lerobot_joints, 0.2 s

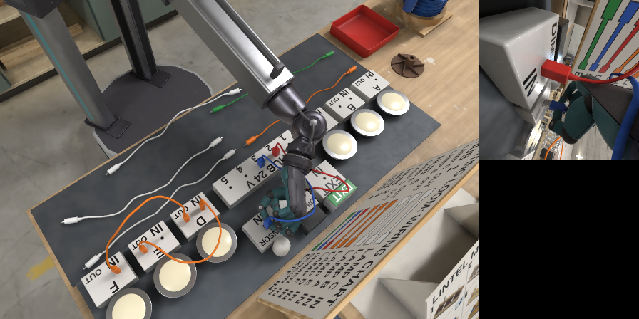R joints 21 75 326 -77 -59 23, 779 -483 71, -48 -77 -42, 85 -53 2, 0, tips 18 34 104, 19 60 104, 7 32 70, -7 29 66, -17 30 61. Torso joints 685. Base. Camera 832 -714 769, -22 44 -87, 88 47 1
{"j1.pos": 20.7, "j2.pos": 74.5, "j3.pos": 326.4, "j4.pos": -76.8, "j5.pos": -58.6, "j6.pos": 23.3, "grip.pos": 0, "thumb_x.pos": 18.2, "thumb_y.pos": 34.4, "thumb_z.pos": 104.2, "index_x.pos": 19.1, "index_y.pos": 60.0, "index_z.pos": 104.1, "middle_x.pos": 6.7, "middle_y.pos": 32.4, "middle_z.pos": 69.8, "ring_x.pos": -7.4, "ring_y.pos": 28.6, "ring_z.pos": 65.8, "little_x.pos": -17.1, "little_y.pos": 29.5, "little_z.pos": 61.0, "t1.pos": 684.7, "forward.pos": 0.0, "left.pos": 0.0, "turn_left.pos": 0.0}

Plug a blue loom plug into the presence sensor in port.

{"j1.pos": 20.7, "j2.pos": 74.8, "j3.pos": 326.2, "j4.pos": -76.7, "j5.pos": -58.7, "j6.pos": 22.9, "grip.pos": 0, "thumb_x.pos": 18.2, "thumb_y.pos": 41.6, "thumb_z.pos": 100.0, "index_x.pos": 20.6, "index_y.pos": 50.6, "index_z.pos": 99.3, "middle_x.pos": 6.7, "middle_y.pos": 31.7, "middle_z.pos": 70.4, "ring_x.pos": -8.1, "ring_y.pos": 28.7, "ring_z.pos": 62.9, "little_x.pos": -15.4, "little_y.pos": 30.1, "little_z.pos": 63.2, "t1.pos": 684.7, "forward.pos": 0.0, "left.pos": 0.0, "turn_left.pos": 0.0}
